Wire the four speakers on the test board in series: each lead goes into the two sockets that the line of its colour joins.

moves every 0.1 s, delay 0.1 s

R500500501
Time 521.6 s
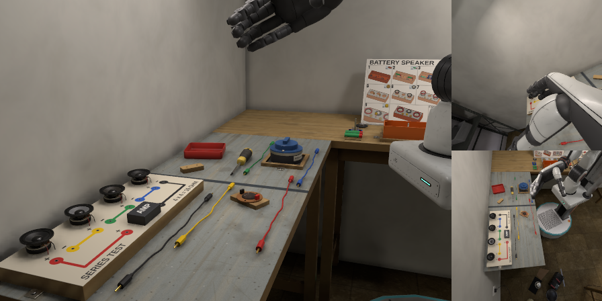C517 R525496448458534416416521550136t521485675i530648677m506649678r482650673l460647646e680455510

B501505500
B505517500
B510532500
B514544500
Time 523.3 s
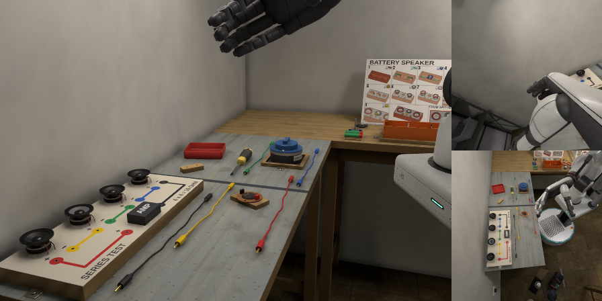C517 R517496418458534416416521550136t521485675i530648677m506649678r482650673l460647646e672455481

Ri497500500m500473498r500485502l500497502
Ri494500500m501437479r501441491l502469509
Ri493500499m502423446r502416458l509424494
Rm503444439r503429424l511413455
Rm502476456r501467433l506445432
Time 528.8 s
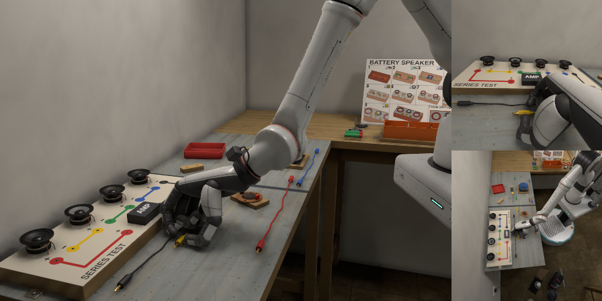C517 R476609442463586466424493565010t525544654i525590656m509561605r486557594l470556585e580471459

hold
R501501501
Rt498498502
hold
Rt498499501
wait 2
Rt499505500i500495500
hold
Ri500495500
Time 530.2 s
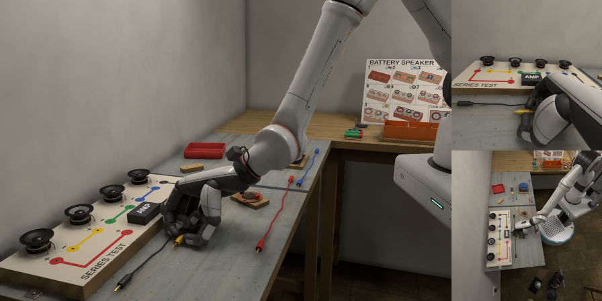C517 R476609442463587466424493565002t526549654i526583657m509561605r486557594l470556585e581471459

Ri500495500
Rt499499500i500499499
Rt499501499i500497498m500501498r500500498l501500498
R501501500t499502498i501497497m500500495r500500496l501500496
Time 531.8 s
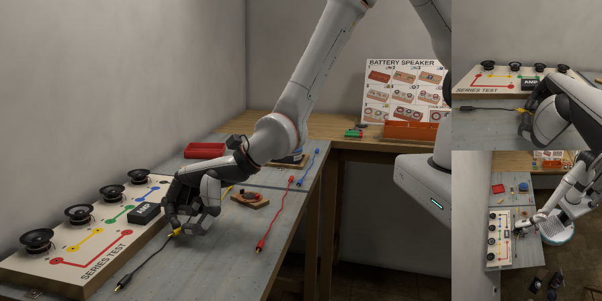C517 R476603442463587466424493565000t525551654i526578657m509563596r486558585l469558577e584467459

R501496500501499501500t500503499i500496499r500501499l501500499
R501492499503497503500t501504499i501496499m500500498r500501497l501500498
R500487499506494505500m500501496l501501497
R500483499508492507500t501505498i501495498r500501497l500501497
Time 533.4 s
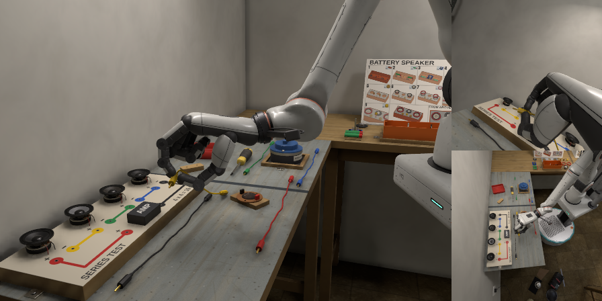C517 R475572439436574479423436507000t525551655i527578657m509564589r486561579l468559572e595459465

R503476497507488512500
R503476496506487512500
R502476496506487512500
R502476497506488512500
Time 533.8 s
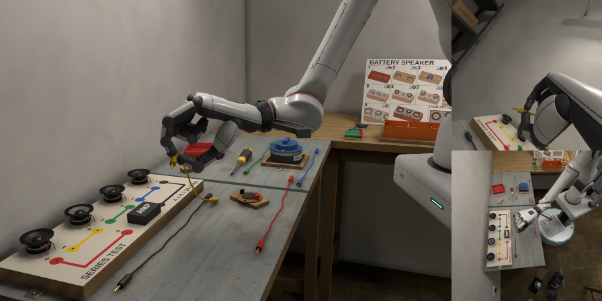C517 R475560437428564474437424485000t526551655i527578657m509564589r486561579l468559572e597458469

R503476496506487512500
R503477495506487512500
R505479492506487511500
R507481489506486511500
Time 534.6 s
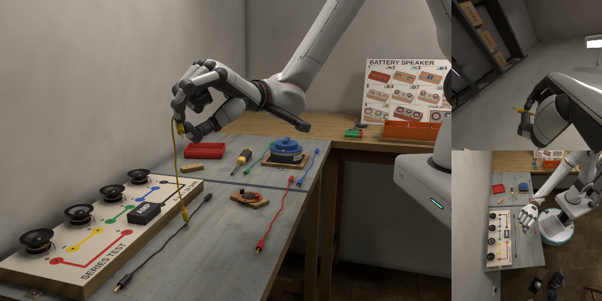C517 R480543427424546455477415452000t526551654i527578657m509564589r486561579l468559572e597458474

R515497478502490502500t501508496i501493496
R515498478502490502500i500494497
R514498478502491502500i501493496
R514498478502491502500t501506498i501496498
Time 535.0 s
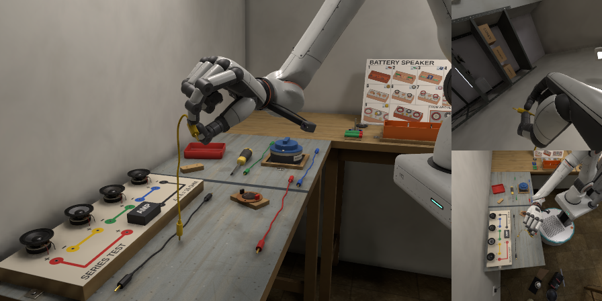C517 R487541417430546446488417446000t526551655i527578657m509564589r486561579l468559572e597458473

R513505479503489501500t501505498i501496498
R509514481505489500500
R502523488505490499500
R495530497505492497500t501506497i501495497
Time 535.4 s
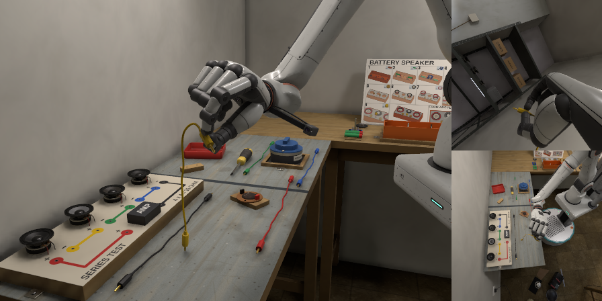C517 R492544407437548438498420440000t526551655i527578657m509564589r486561579l468559572e595459471

R490535503505494496500t501507497i501494497
R488535504506495496500t501508496
R484534505508494498500t501509496i501492496
R477532508509494499500t501510495
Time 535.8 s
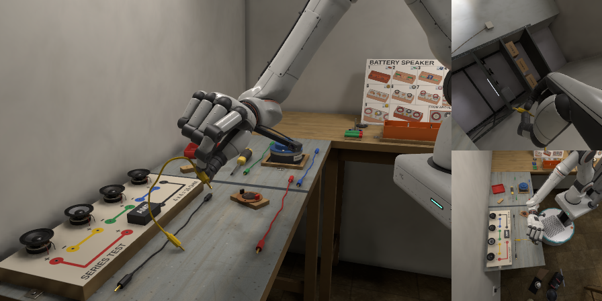C517 R488560407446556437501425434000t526551655i527578657m509564589r486561579l468559572e583467472

R470528511511494501500
R466522513512494504500
R461517515514495506500
R457513516515495507500
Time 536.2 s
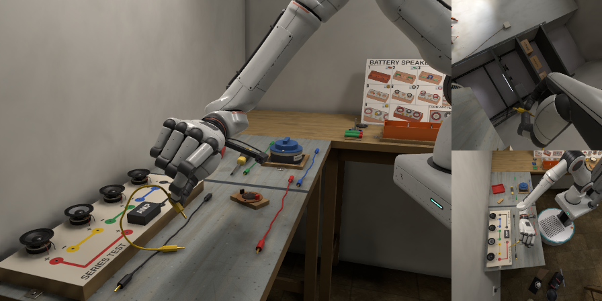C517 R476573411451564441510437423000t525551655i526578657m509564589r486561579l468559572e572478474

R455510516515496508500
R454509515516496509500
R456508514515496511500
R457507512514496512500
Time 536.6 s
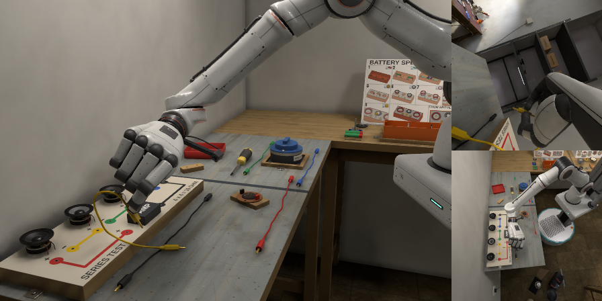C517 R455580417448571452523458412000t525551655i526578657m509564589r486561579l468559572e563489475

R459508510513496513500
R460508507512495513500
R465509505510495513500
R469510504508495512500
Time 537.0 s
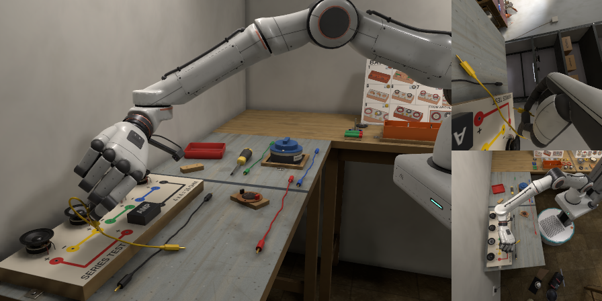C517 R436584422439569461536480409000t525551655i526578657m509564589r486561579l468559572e555505474

R478509502504497508500
R486509501t500510496i502490495
R493506500
R498502500500501501500t500508496i502491495
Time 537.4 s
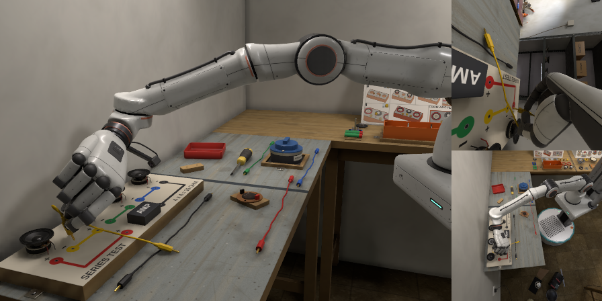C517 R425589423433564462543492410000t525551655i526578657m509564589r486561579l468559572e551522474

Rt500508497i501492496
Rt500505498i501494497
hold
Ri501494497m500500501l501500501
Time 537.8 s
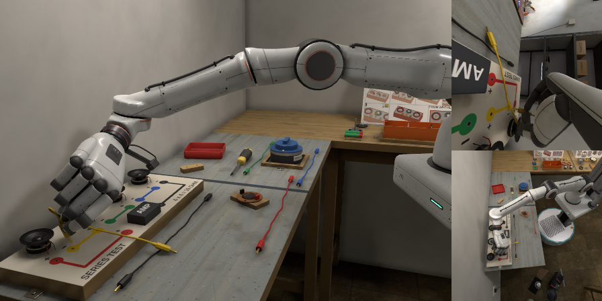C517 R424589423433564463542492410000t525551655i526578658m509564589r486561579l468559572e550523474

R502499500
hold
hold
R502499500
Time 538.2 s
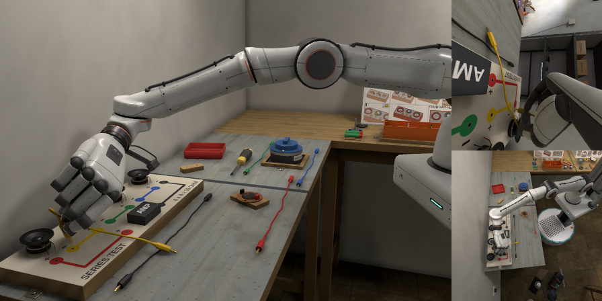C517 R424590423433564463542492410000t525551655i526578658m509564590r485561580l469559573e550522474

R501502498
R501505497
R501506498
R501503500
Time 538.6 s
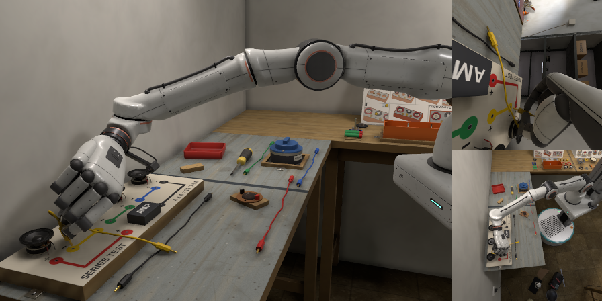C517 R424591422433564463542492410000t525551655i526578658m509564590r485561580l469559573e550523474

R502500500
R502499501
R502499502
R501500503
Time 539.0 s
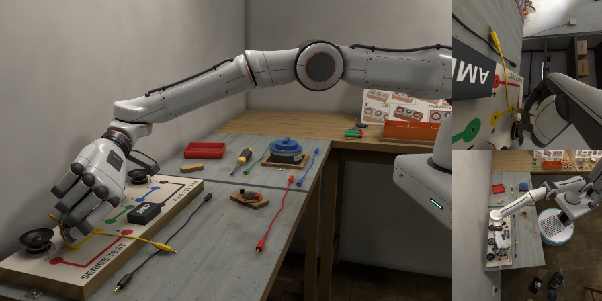C517 R424592422433564463542492410000t525551655i526578658m509564590r485561580l469559573e550523474

R502500502
R503500500
R505500500
R507501501
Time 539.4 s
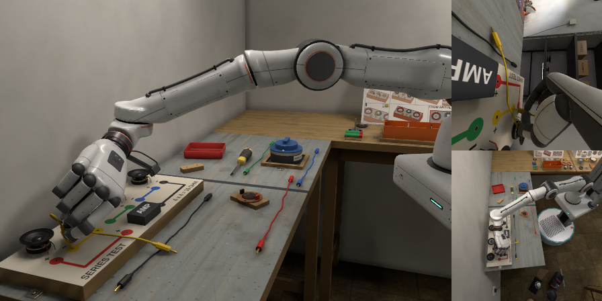C517 R425592423433564463542492410000t525551655i526578658m509564590r485561580l469559573e550523474

R507501502
R506501502
R504501502
hold
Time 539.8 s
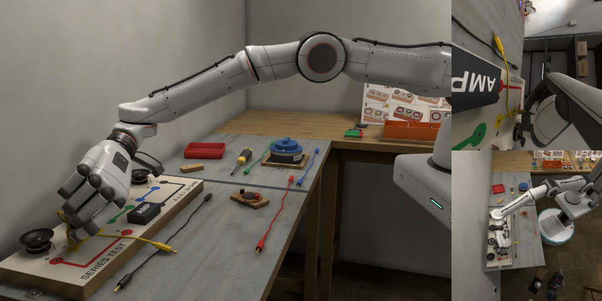C517 R427593423432564463542492410000t524551655i526578658m509564590r485561580l469559573e551519474

hold
R501499500
hold
Rt501507497i501493496m500500501r500500501l501499501
Rt502511495i502489494m500500502r500499502
Rt502516492i503485491m500500501r500500501
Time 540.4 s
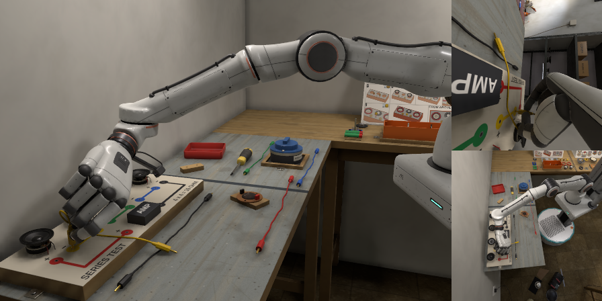C517 R427593423433564463542492410000t524551655i526578658m509563590r486561580l469559573e551519474

Ri503484491m500500499r500500499
Rl500501499
R501502500r500501498
R501505500
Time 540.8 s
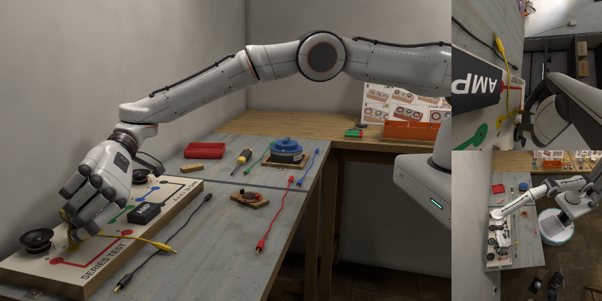C517 R427593423433564463542492410000t524551655i526578658m509563590r486560580l469559573e551519474

R502507500t503518491i504483489m500501499
R502507500t503521489i504480487
R502508500t504524487i505477485
R502510499t505527485i506474482
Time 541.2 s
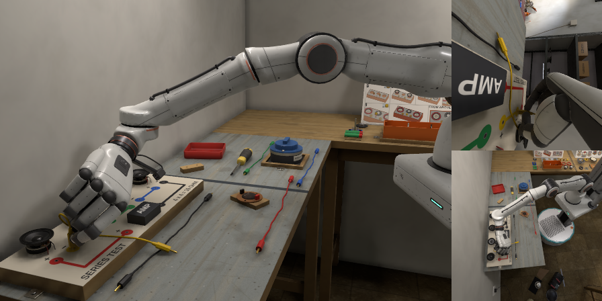C517 R427595423432564463542492410000t523552655i526578658m509564589r486561580l468559572e551519474

Rt506529483i506472480
Rt507532481i507469477
hold
hold
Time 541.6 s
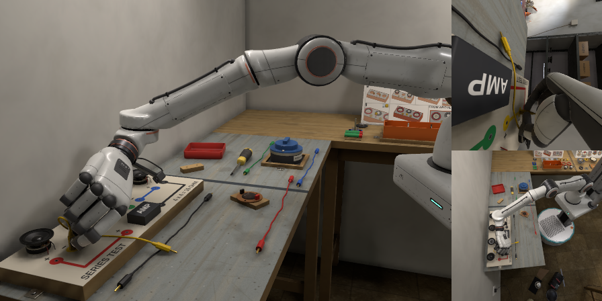C517 R427597423432564463542492410000t522552655i526578658m509564589r486561580l468559572e551521474

R502505500
R502507500
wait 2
R502504500
R502501500
R502499500
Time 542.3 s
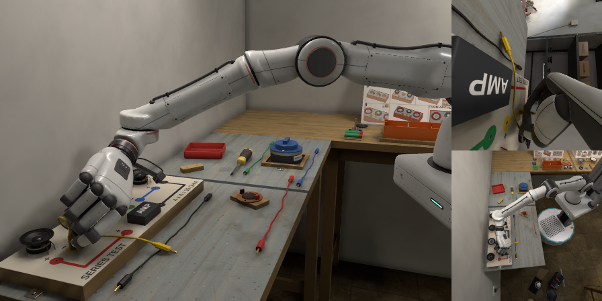C517 R427597423432564463542492410000t522552655i526578658m509564589r486561580l468559572e551521474

R501498500
R501497500
Rt506531482i507470478l501500499
Rt506527485i506473482m500500499r500501499
Rt506528484i506472480
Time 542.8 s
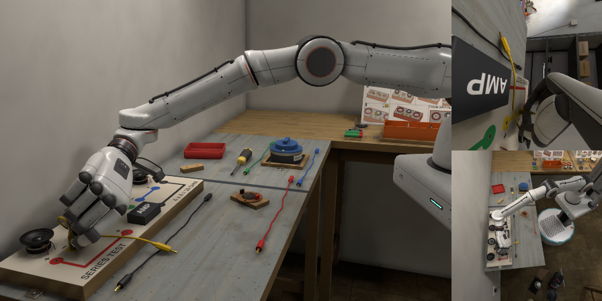C517 R427597423433564463542492410000t522552655i526578659m509564589r486561580l468559572e551521474

R501497500t506531481i507470477r499500499
Rt506533480i507469476r499500500
Rt506532480m500500501l500500501
Rt505524486i505478483m500499504r500499502l501499502
R501498500t503506495i501497493m500499508r500497509l501498504
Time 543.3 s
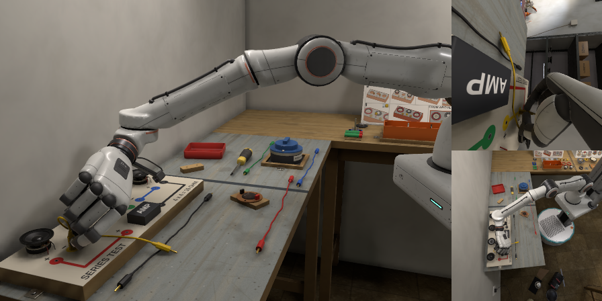C517 R427597423433564463542492410000t523552655i526577659m509564588r485562579l469559572e551521474

R502499500t502493500i499511497m500498513r500498509l501497510
R503498501t501491500i498513498m500499507r500498506l501498507
R506494502t501490501i498513501m500500503r500500503
R508490504t500495500i499505501m499500503r500500503l501500502
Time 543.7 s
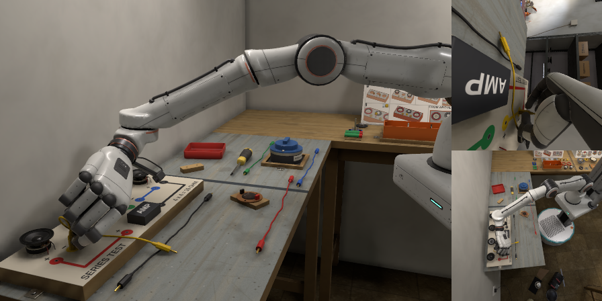C517 R427596423432564463543492410005t525547655i525586655m509562600r485559588l469556580e551520474

R510483506500500498500t500499500i500500501r500500503l500500502
R512476507501500496500i500498500r500500503l500500502
R513467507503500493500t500501500m500500503l500500502
R515462506504501491500m500500503r500499502
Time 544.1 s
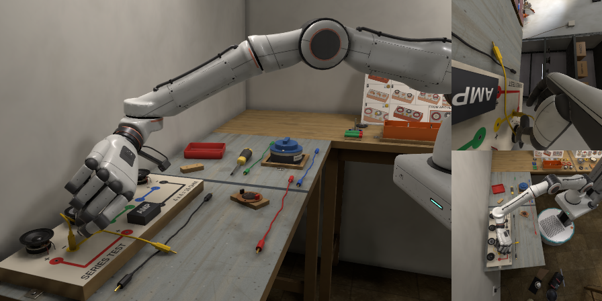C517 R431590425434565463542492410012t525543655i525591657m509562603r486558591l469556583e553511475

R520467504504502488500l501499501
R526480502505501484500
R530494499505501483500r500499501
R531504497505501483500
